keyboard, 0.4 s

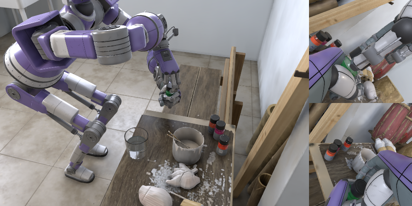R 59 567 809, 1 100 0, 39 0 -92, 41, tips 15 20 124, 24 76 125, 6 76 125, -10 40 62. L 28 611 753, -50 0 -87, -87 0 50, 0, tips 12 -48 120, 21 -36 75, 5 -34 74, -9 -29 68. Camera 942, 0 63 78, 100 0 0

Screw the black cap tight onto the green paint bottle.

R> d1 s4 q37 x1 index 0 -1 0 middle 0 -2 0 ring 0 0 1
